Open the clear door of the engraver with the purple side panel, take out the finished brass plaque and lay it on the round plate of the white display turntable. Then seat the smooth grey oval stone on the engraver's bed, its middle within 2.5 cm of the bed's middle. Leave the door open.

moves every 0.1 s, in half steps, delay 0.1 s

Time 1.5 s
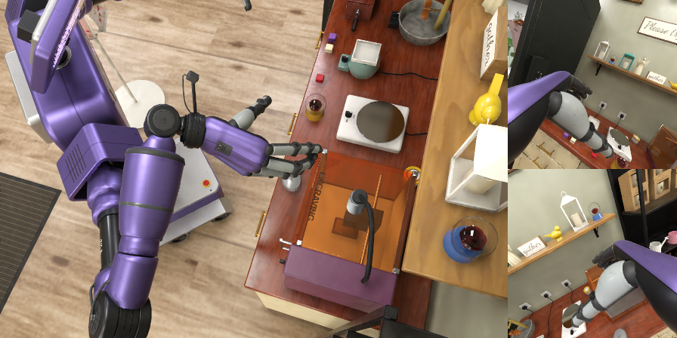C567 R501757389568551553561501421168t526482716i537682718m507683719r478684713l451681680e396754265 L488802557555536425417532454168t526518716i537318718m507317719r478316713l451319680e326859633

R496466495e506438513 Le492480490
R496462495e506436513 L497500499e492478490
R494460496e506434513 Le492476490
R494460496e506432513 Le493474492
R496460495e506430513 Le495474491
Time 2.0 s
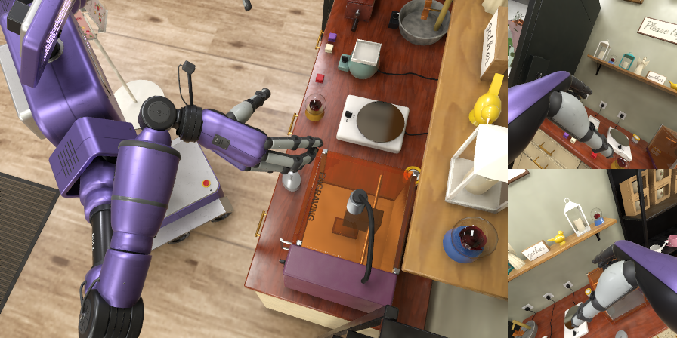C567 R501748389567551554562501421168t526482716i537682718m507683719r478684713l451681680e395744265 L488802557555536425417532454168t526518716i537318718m507317719r478316713l451319680e321854631

R498458494e507430515 Le495474491
R496456495e507430515 Le495474491
R496454495e507430515 Le497472490
R496454495e507428515 Le497470490
R497454497e509428514 Le498468492
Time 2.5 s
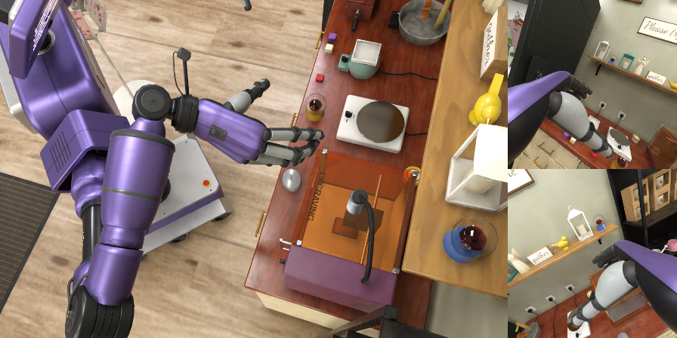C567 R501736389568551553561501421168t526482716i537682718m507683719r478684713l451681680e394732265 L488802556555535425417532454168t526518716i537318718m507317719r478316713l451319680e317847629

R497456497e509430514 Le498468492
R496458495e509432514 Le498468492
R496458495e511432513 Le499466492
R494456496e511430515 Le499466492
R494456496e509428516 Le500464494
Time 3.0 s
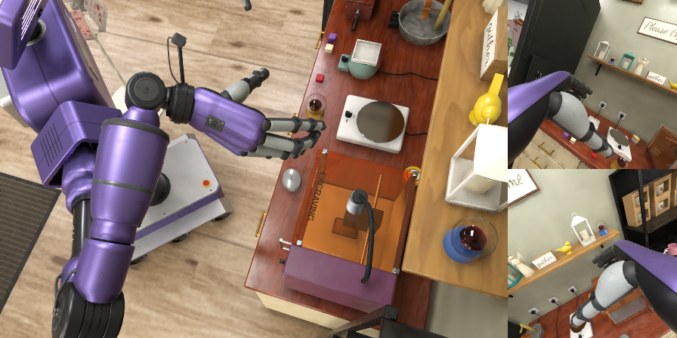C567 R501724389567551554562501421168t526482716i537682718m507683719r478684713l451681680e393720265 L488802557555535425417532454168t526518716i537318718m507317719r478316713l451319680e312840628

R496458495e511430515 Le502464493
R497456497e511430515 Le503462495
R496458495e511430515 Le503462497
R496458495e509430516 Le504462494
R496456495e511430515 Le504462494
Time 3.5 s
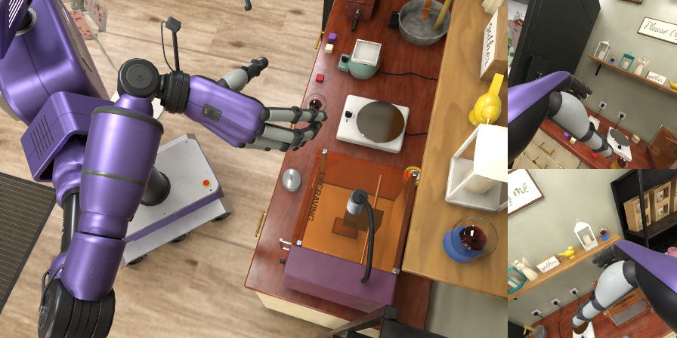C567 R501713389567551553562501421168t526482716i537682718m507683719r478684713l451681680e392708265 L488803557555536425417532454168t526518716i537318718m507317719r478316713l451319680e308832626

R496456495e511428515 Le507460496
R496458495e511430515 Le508458498
R496460495e512430517 Le508458498
R496458495e514430517 Le510456499
R494456496e512428517 Le510456499
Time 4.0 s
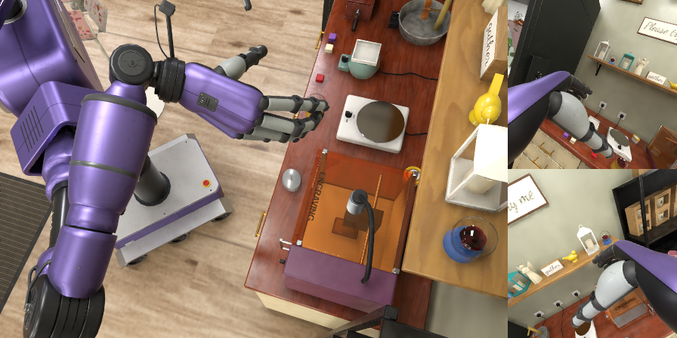C567 R501702389567551554562501421168t526482716i537682718m507683719r478684713l451681680e392696265 L488802557555535425417532454168t526518716i537318718m507317719r478316713l451319680e305823625

R494458496e512428517 L497498497e510456499
R496458495e514430517 Le513454500
R496458495e514430517 Le513452502
R496458495e512428517 Le514450504
R496458495e514430517 Le516450505
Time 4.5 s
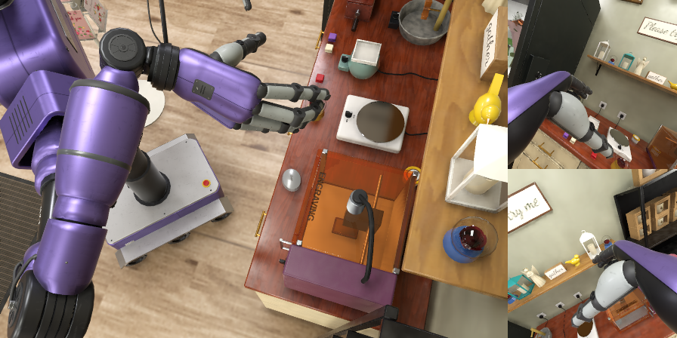C567 R501691389568551554562501421168t526482716i537682718m507683719r478684713l451681680e392685265 L488803557555536425417532454168t526518716i537318718m507317719r478316713l451319680e302814624

R496460495e514432517 Le516450505
R496462493e514432517 Le519448506
R496464493e516434516 L496496495e520444508
R496466495e518434515 Le522442510
R496468495e516436518 Le522448510
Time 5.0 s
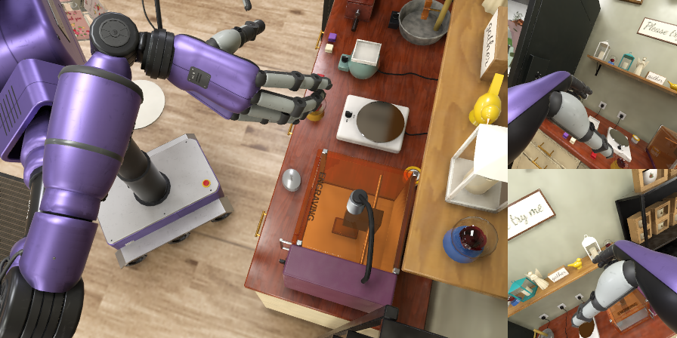C567 R501681389567551554562501421168t526482716i537682718m507683719r478684713l451681680e392675264 L488802556555535425417532454168t526518716i537318718m507317719r478316713l451319680e301803624

R494470496e514440518 Le525450513
R494472496e512442517 Le527452512
R496472493e512442517 L496494495e528452514
R496474493e514446518 Le528452516
R496478493e514450518 L496496493e530456515
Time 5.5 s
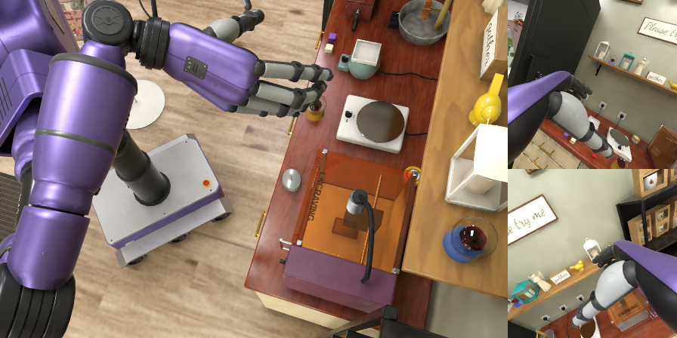C567 R501674389568551554562501421168t526482716i537682718m507683719r478684713l451681680e392667264 L488802557556535425417532454168t526518716i537318718m507317719r478316713l451319680e300795624

R496480495e514450518 L496496493e530458515
R496482495e514454518 L496496493500502500500e532458515
R496484495e514454518 Le532460515
R496488493e514458518 L496494493e533462517
R496490493e514460518 Le530466515
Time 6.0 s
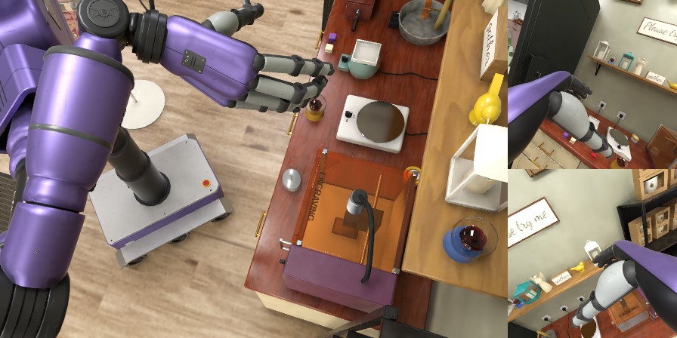C567 R501670389567551554562501421168t526482716i537682718m507683719r478684713l451681680e392662264 L488802557555535424417532455168t526518716i537318718m507317719r478316713l451319680e300789625

R494492494 Le532470513
Le532472513
R496496495 Le532474515
Le532476515
Le532474515
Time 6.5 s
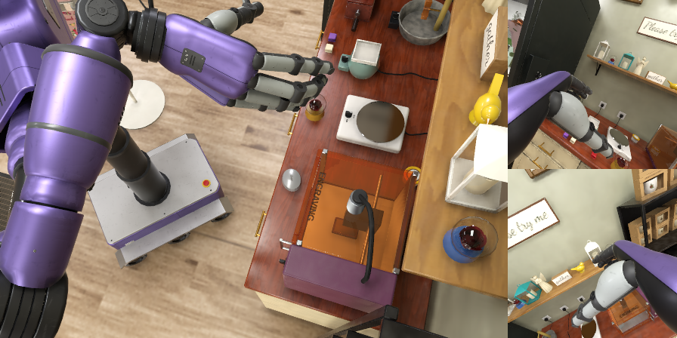C567 R501669389568551554562501421168t526482716i537682718m507683719r478684713l451681680e392661264 L488802557555536424417532454168t526518716i537318718m507317719r478316713l451319680e300788625

Le532472515
Le532472515
Le533472517
R496500495
Ri499500500m500495500
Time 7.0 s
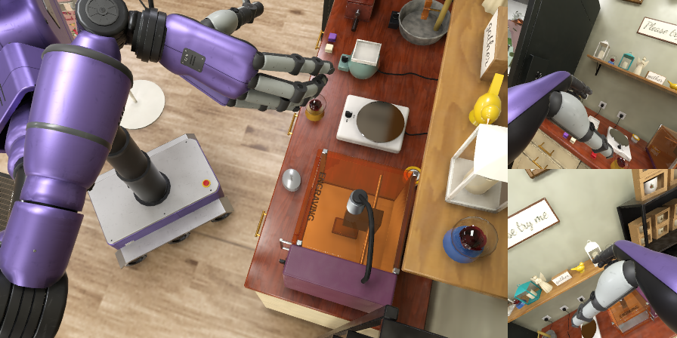C567 R501669389568551554562501421168t526482716i537682718m507683719r478684713l451681680e392661264 L488802557555536424417532454168t526518716i537318718m507317719r478316713l451319680e300788625

Ri496500500m500466495r500478502l501494503
Ri493500499m501417469r500432488l504453512
Ri491500499m503406428r503395443l511403488
Rm504436422r505415413l512398438
Rm503478447r503461422l506441420
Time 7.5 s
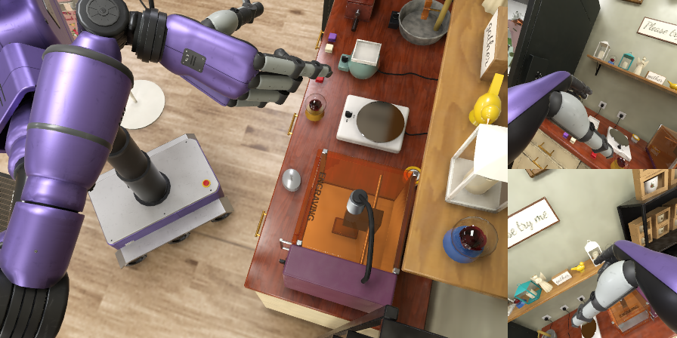C567 R501669389567551554562502421126t526481716i528682717m509585665r480588677l459601682e392661264 L488802557555536424417532454168t526518716i537318718m507317719r478316713l451319680e300788625

Rr501494460l502487441
Rm500500494r500501488l501501481
Rm500500498r501500497l501500496
Rr500501498l501501497
Rr500501498l500502495
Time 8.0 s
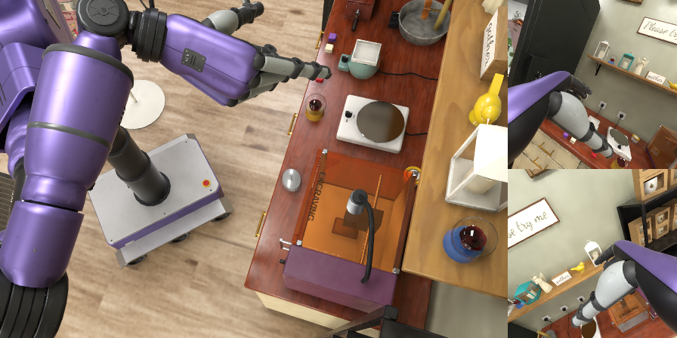C567 R502669389568551553561501421122t526481716i526682717m511576630r483570617l463566609e392661264 L488802557555536424417532454168t526518716i537318718m507317719r478316713l451319680e300788625

Rl501501498
Rl500501499
hold
hold
hold
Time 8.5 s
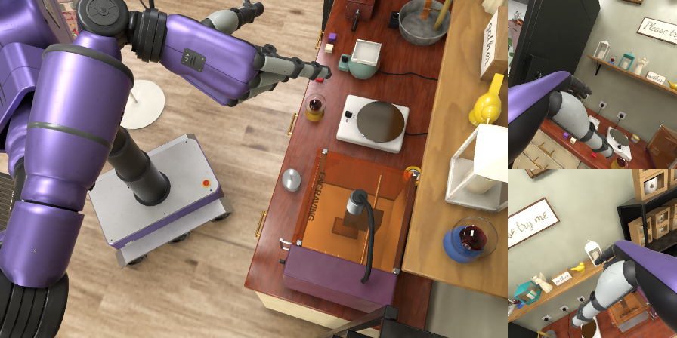C567 R502669389568551554562501421122t526481716i526682717m511576630r483571616l462568605e392661264 L488802557555536424417532454168t526518716i537318718m507317719r478316713l451319680e300788625

hold
hold
hold
hold
hold
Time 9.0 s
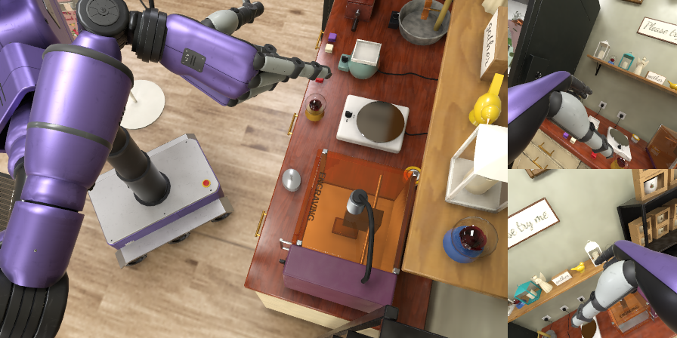C567 R502669389568551554562501421122t526481716i526682717m511576630r483571616l462569605e392661264 L488802557555536424417532454168t526518716i537318718m507317719r478316713l451319680e300788625

hold
hold
hold
hold
hold
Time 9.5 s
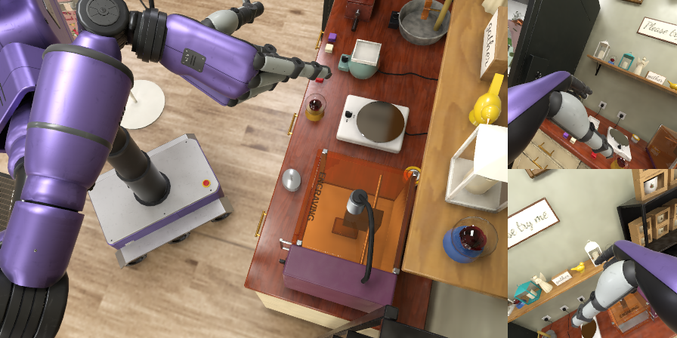C567 R502669389568551554562501421122t526481716i526682717m511576630r483571616l462569605e392661264 L488802557555536424417532454168t526518716i537318718m507317719r478316713l451319680e300788625

hold
hold
hold
hold
hold
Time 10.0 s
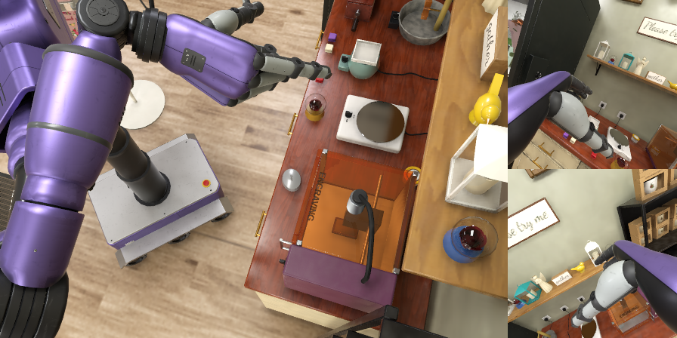C567 R502669389568551554562501421122t526481716i526682717m511576630r483571616l462569605e392661264 L488802557555536424417532454168t526518716i537318718m507317719r478316713l451319680e300788625

hold
hold
hold
hold
hold
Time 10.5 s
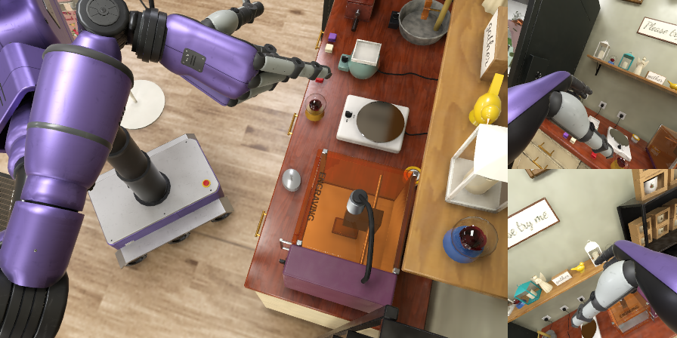C567 R502669389568551554562501421122t526481716i526682717m511576630r483571616l462569605e392661264 L488802557555536424417532454168t526518716i537318718m507317719r478316713l451319680e300788625

hold
hold
hold
hold
hold
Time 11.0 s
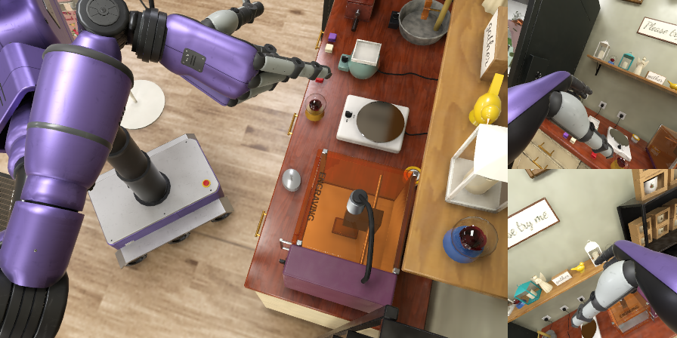C567 R502669389568551554562501421122t526481716i526682717m511576630r483571616l462569605e392661264 L488802557555536424417532454168t526518716i537318718m507317719r478316713l451319680e300788625

hold
hold
hold
hold
hold
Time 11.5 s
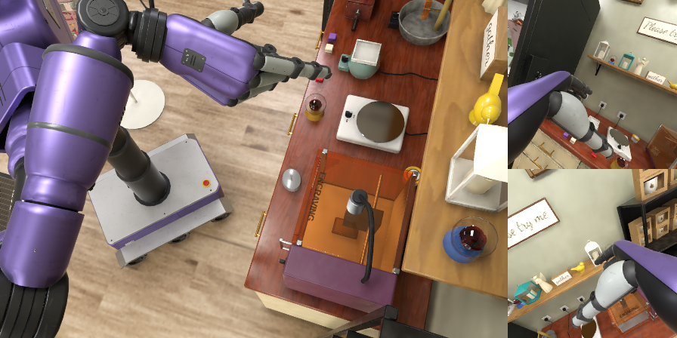C567 R502669389568551554562501421122t526481716i526682717m511576630r483571616l462569605e392661264 L488802557555536424417532454168t526518716i537318718m507317719r478316713l451319680e300788625

hold
hold
hold
hold
hold
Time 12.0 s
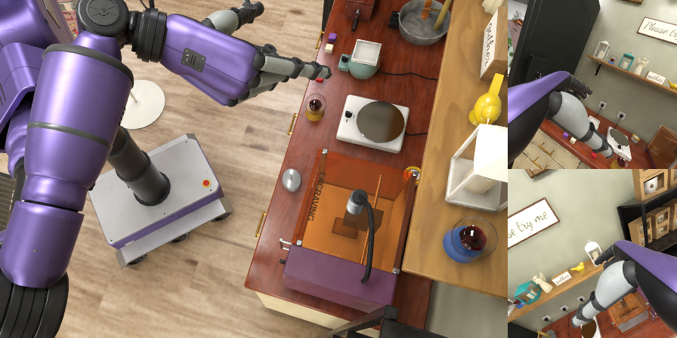C567 R502669389568551554562501421122t526481716i526682717m511576630r483571616l462569605e392661264 L488802557555536424417532454168t526518716i537318718m507317719r478316713l451319680e300788625

hold
hold
hold
hold
hold
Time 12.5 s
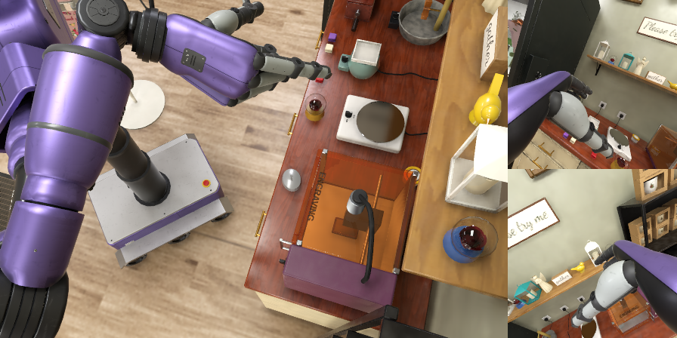C567 R502669389568551554562501421122t526481716i526682717m511576630r483571616l462569605e392661264 L488802557555536424417532454168t526518716i537318718m507317719r478316713l451319680e300788625

hold
hold
hold
hold
hold
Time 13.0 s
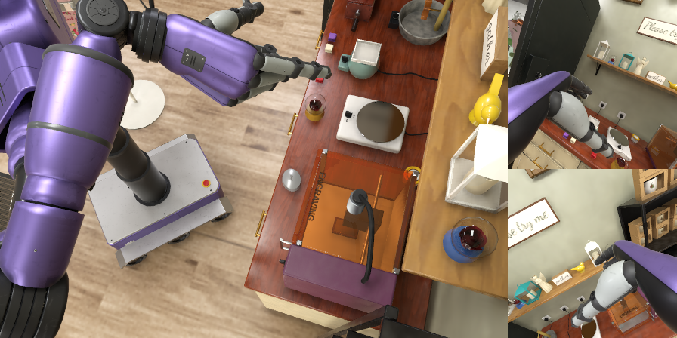C567 R502669389568551554562501421122t526481716i526682717m511576630r483571616l462569605e392661264 L488802557555536424417532454168t526518716i537318718m507317719r478316713l451319680e300788625

hold
hold
hold
hold
hold
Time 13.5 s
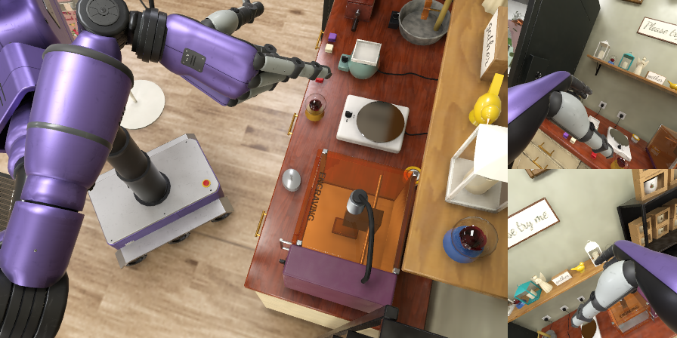C567 R502669389568551554562501421122t526481716i526682717m511576630r483571616l462569605e392661264 L488802557555536424417532454168t526518716i537318718m507317719r478316713l451319680e300788625

hold
hold
hold
hold
hold
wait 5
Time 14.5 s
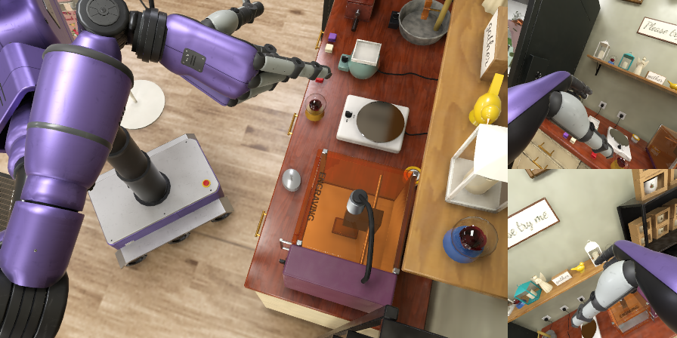C567 R502669389568551554562501421122t526481716i526682717m511576630r483571616l462569605e392661264 L488802557555536424417532454168t526518716i537318718m507317719r478316713l451319680e300788625

hold
hold
hold
hold
hold
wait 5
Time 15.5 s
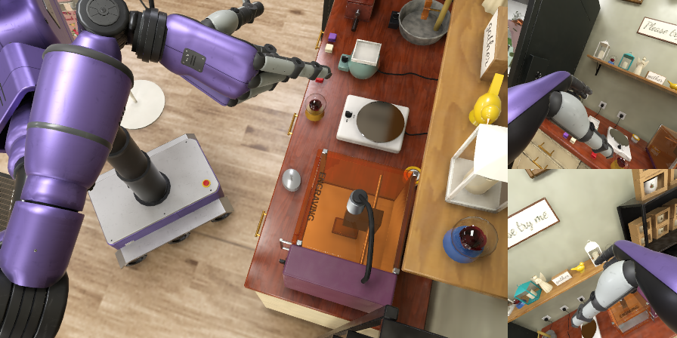C567 R502669389568551554562501421122t526481716i526682717m511576630r483571616l462569605e392661264 L488802557555536424417532454168t526518716i537318718m507317719r478316713l451319680e300788625

hold
hold
hold
hold
hold
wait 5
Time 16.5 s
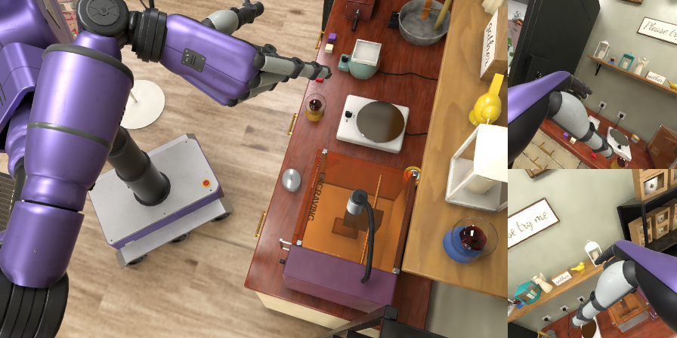C567 R502669389568551554562501421122t526481716i526682717m511576630r483571616l462569605e392661264 L488802557555536424417532454168t526518716i537318718m507317719r478316713l451319680e300788625

hold
hold
hold
hold
hold
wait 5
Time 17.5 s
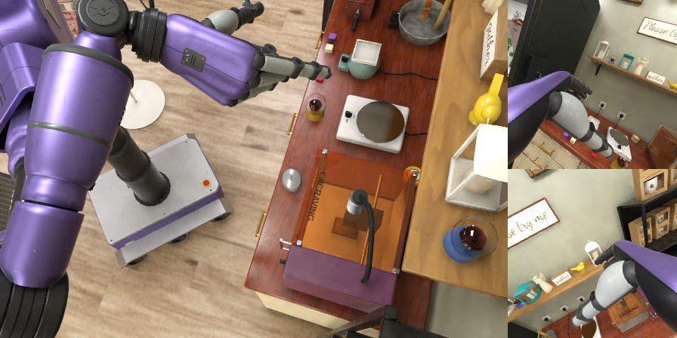C567 R502669389568551554562501421122t526481716i526682717m511576630r483571616l462569605e392661264 L488802557555536424417532454168t526518716i537318718m507317719r478316713l451319680e300788625

hold
hold
hold
hold
hold
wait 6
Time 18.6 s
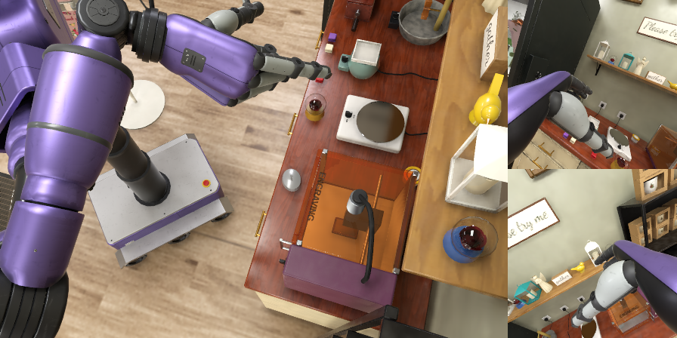C567 R502669389568551554562501421122t526481716i526682717m511576630r483571616l462569605e392661264 L488802557555536424417532454168t526518716i537318718m507317719r478316713l451319680e300788625

hold
hold
hold
hold
hold
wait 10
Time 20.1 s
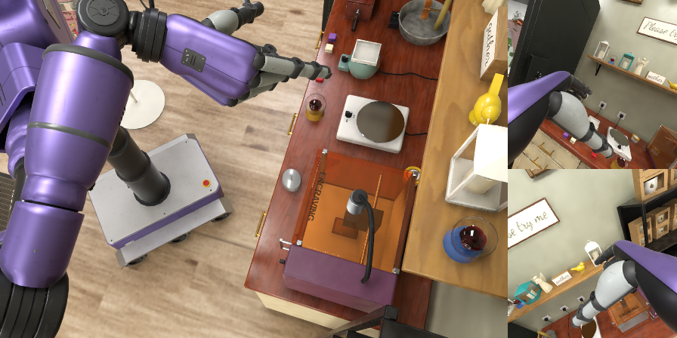C567 R502669389568551554562501421122t526481716i526682717m511576630r483571616l462569605e392661264 L488802557555536424417532454168t526518716i537318718m507317719r478316713l451319680e300788625

hold
hold
hold
hold
hold
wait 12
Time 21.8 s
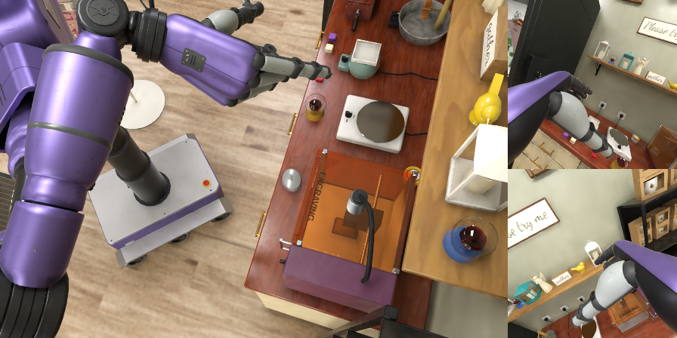C567 R502669389568551554562501421122t526481716i526682717m511576630r483571616l462569605e392661264 L488802557555536424417532454168t526518716i537318718m507317719r478316713l451319680e300788625

hold
hold
hold
hold
hold
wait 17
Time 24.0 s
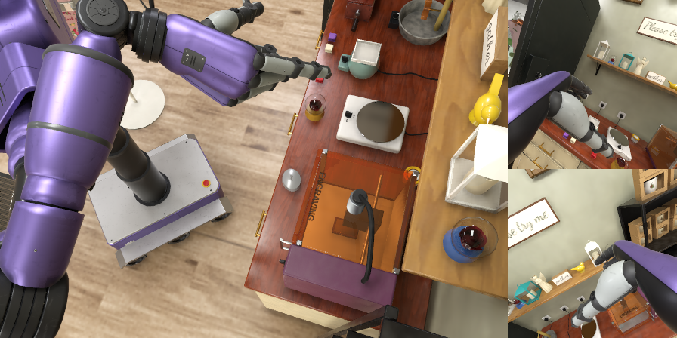C567 R502669389568551554562501421122t526481716i526682717m511576630r483571616l462569605e392661264 L488802557555536424417532454168t526518716i537318718m507317719r478316713l451319680e300788625

hold
hold
hold
hold
hold
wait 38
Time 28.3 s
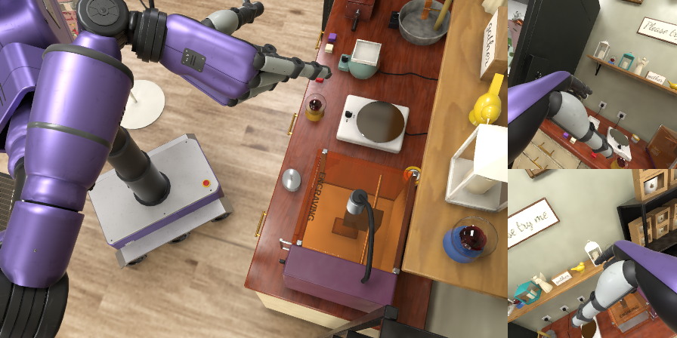C567 R502669389568551554562501421122t526481716i526682717m511576630r483571616l462569605e392661264 L488802557555536424417532454168t526518716i537318718m507317719r478316713l451319680e300788625

hold
hold
hold
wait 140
R503504495504502501500t500508501i500485502
R512512498509506501500t500512501i500481502
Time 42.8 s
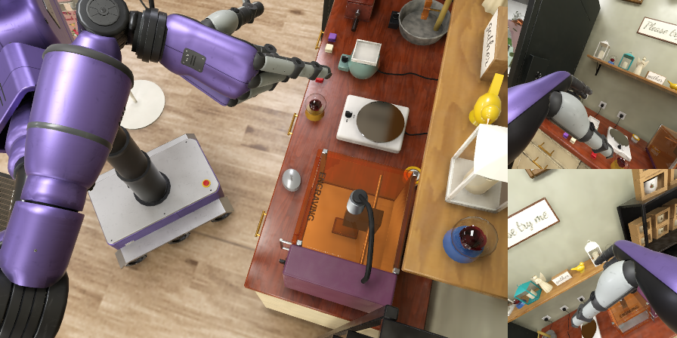C567 R502669389568550554561501421122t526481716i526682717m511576630r483571616l462569605e392661264 L488802557555536424417532454168t526518716i537318718m507317719r478316713l451319680e300788625

R525526500515510501500t500513501i500484501
R535538503522514503500t500513500i500488500
R542548505527516504500t500513500i500489500
R546552504527518504500t500513500i500495500
R544554505529518505500t500502500i500499500
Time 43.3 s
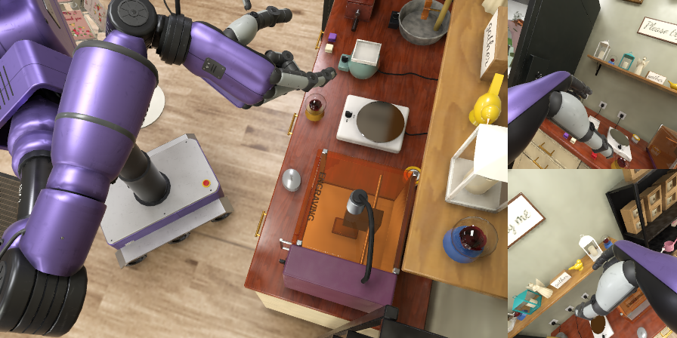C567 R512679391573543554551518416086t527504717i527655719m511576630r483571616l462569605e399659268 L488802557555536425417532454168t526518716i537318718m507317719r478316713l451319680e300789625

R540552508529516505500t500507500i500492500m500500498r500500498l501500498
R540552506530516507500t500503500i500497500m500500499r500499500l501500500
R540556506530516509500t500507500i500495500m500500499r500500499l501500499
R538558507532516508500t500501500i500503500m500500501r500500501l500500501
R534558508532516508500
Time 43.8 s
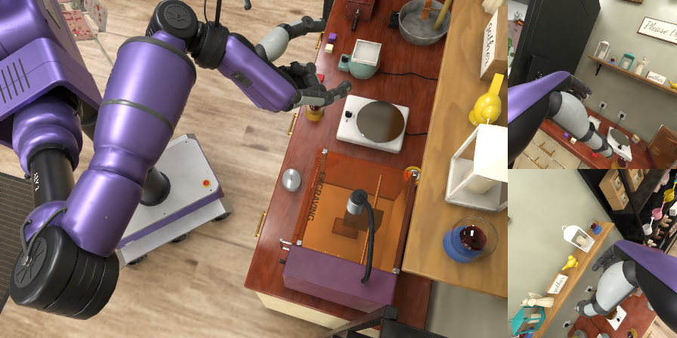C567 R525693394580532551534545417075t527512718i527650719m511576629r483570615l463568604e411656274 L488802557555536425417532454168t526518716i537318718m507317719r478316713l451319680e300789625

R532558507532516508500
R528558508533514510500l501500500
R523560507532512513500
R521560506532512513500
R516560505532512513500
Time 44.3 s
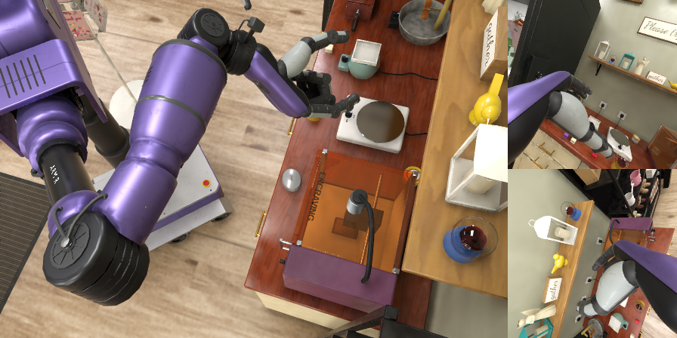C567 R535709397586524545516571431077t527511718i527652719m511576630r483570615l463569605e421658280 L488802557555536425417532454168t526518716i537318718m507317719r478316713l451319680e300789625

R512560504532512513500
R508560504532512515500
R504562505532512515500
R497562505532510515500
R492562502531510517500
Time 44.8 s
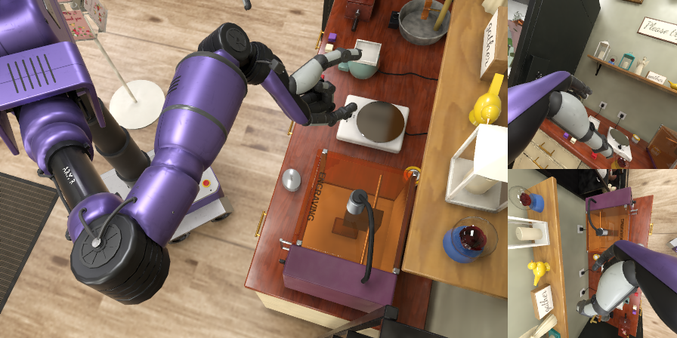C567 R539727399590521538498589455077t527511718i527652719m511576630r483570615l463569605e428665281 L488802557555536425417532454168t526518716i537318718m507317719r478316713l451319680e300789625

R487564500531510517500
R482562502531510517500
R475566500532510519500
R470566499532510519500
R463568497530510520500
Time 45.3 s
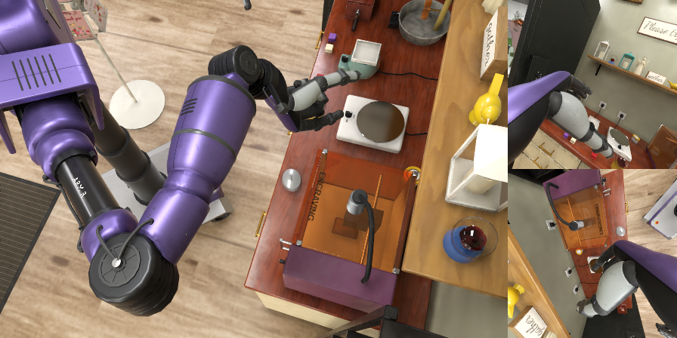C567 R536745400591524533480597485077t527511718i527652719m511576630r483570615l463569605e429679277 L488802557555536425417532454168t526518716i537318718m507317719r478316713l451319680e300789625

R459568497528510522500
R454570496528510522500
R451572493528512522500
R447574492526512523500
R445574493524512522500
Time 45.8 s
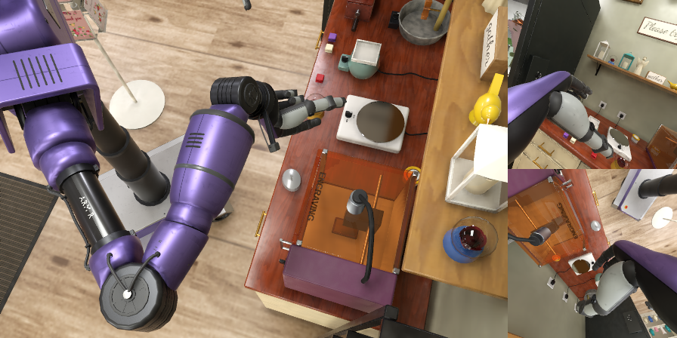C567 R525765401589534530460591514077t527511718i527652719m511576630r483570615l463569605e424703270 L488802557555536424417532454168t526518716i537318718m507317719r478316713l451319680e300788625

R443574493524514522500e492514494
R441578494524516522500
R440580496522516522500
R441584498522516522500
R443588500523516524500
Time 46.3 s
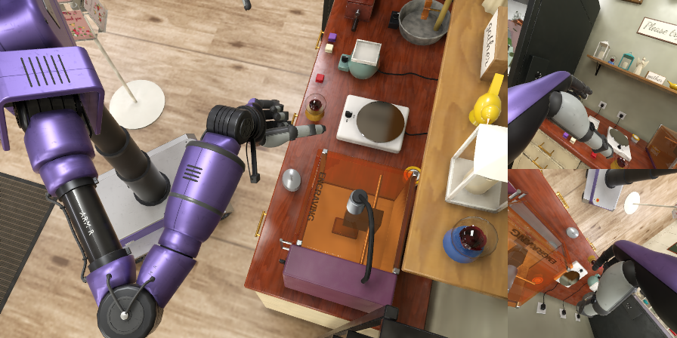C567 R511788400586545525448575541077t527511718i527652719m511576630r483570615l463569605e412730266 L488802557555536424417532454168t526518716i537318718m507317719r478316713l451319680e300788625

R447592498525516524500
R451594499524518522500
R453598498523518520500e481538506
R458598499523518520500e480544511
R465600501525520519500e476556516
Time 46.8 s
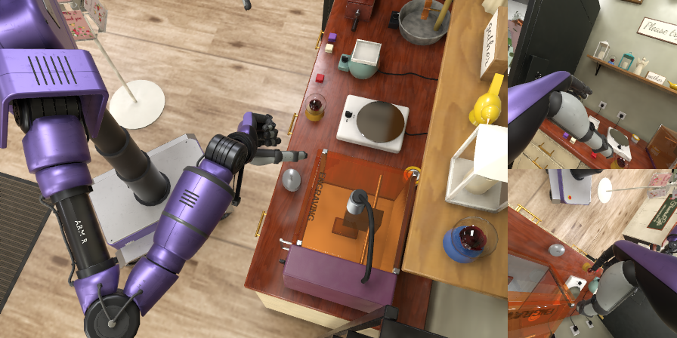C567 R498815399580557520446552566077t527511718i527652719m511576630r483570615l463569605e395749265 L488802557555536424417532454168t526518716i537318718m507317719r478316713l451319680e300788625

R473602500525520517500e474564523
R479604501524520515500e472572530
R485602501526520515500e469576535
R490604503528522514500e471578541
R497604503527522512500e475578546
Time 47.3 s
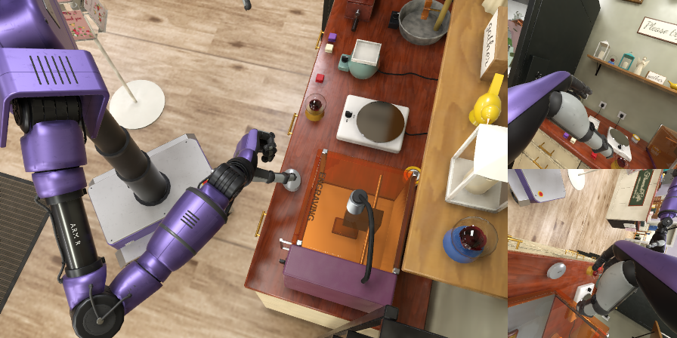C567 R493844398574565516458527586077t527511718i527652719m511576630r483570615l463569605e377767270 L488802557555536425417532454168t526518716i537318718m507317719r478316713l451319680e300788625

R503604503527522510500e481576550
R508596504526520508500e489570550
R509584503521518508500e498562547
R507558502516512503500
R507534502509506501500
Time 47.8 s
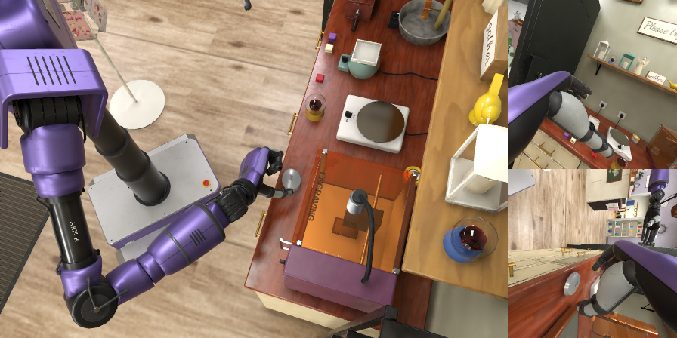C567 R495871399571568516476503597077t527511718i527652719m511576630r483570615l463569605e364784279 L488802557555536425417532454168t526518716i537318718m507317719r478316713l451319680e300789625

R501514502504502501500
hold
hold
R500498500
R500500500
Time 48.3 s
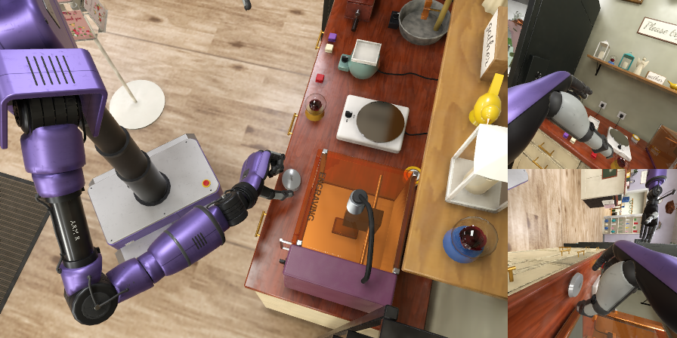C567 R495874399571568517477500597077t527511718i527652719m511576630r483570615l463569605e363786281 L488802557555536424417532454168t526518716i537318718m507317719r478316713l451319680e300788625

R502506499
R504512501
R509522503
R515530506
R516538503
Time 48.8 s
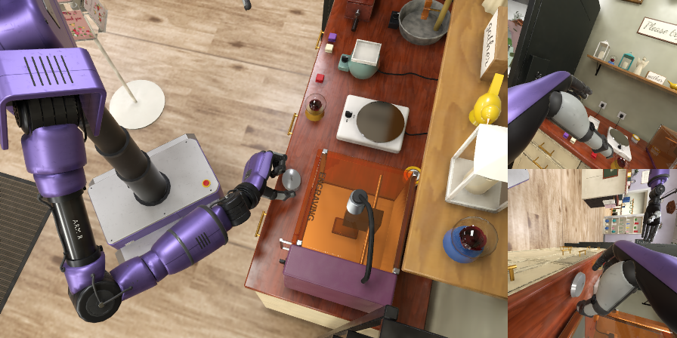C567 R498878400571568517477500597077t527511718i527652719m511576630r483570615l463569605e365788283 L488802557555536425417532454168t526518716i537318718m507317719r478316713l451319680e300788625

R514538504
R509532501
R504524499
R499516498
R497508499
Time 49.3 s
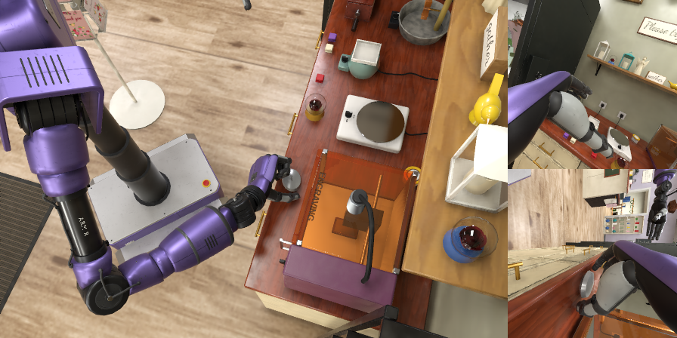C567 R501888401571568517477500597077t527511718i527652719m511576630r483570615l463569605e368793288 L488802557555536425417532454168t526518716i537318718m507317719r478316713l451319680e300789625

R499502498
R497500499
hold
hold
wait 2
R497498497
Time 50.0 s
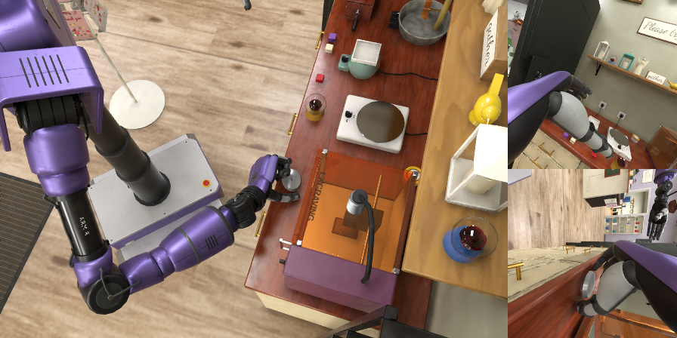C567 R501888401571568517477500597077t527511718i527652719m511576630r483570615l463569605e368794289 L488802557555536424417532454168t526518716i537318718m507317719r478316713l451319680e300788625

hold
R497498497
hold
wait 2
Rt500506500i500495500
hold
